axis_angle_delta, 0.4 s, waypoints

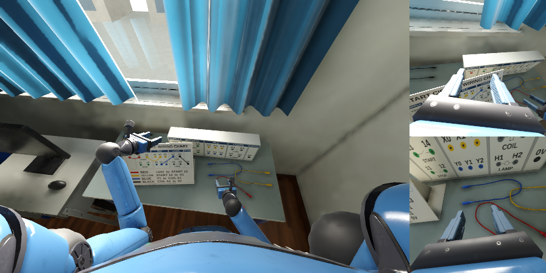R 397 -125 108, 75 6 -66, 3 -100 -5, 60. L 533 223 394, 72 -39 -57, -47 -88 0, 60. Base. Camera 104 -4 940, 61 -3 -79, -5 -100 0

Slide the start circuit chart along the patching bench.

right position: 1.9 5.5 -2.4; rotation: 0.13 -0.60 0.79 28.6
left position: 0.0 0.0 0.0
base: 0.0 0.0 0.0
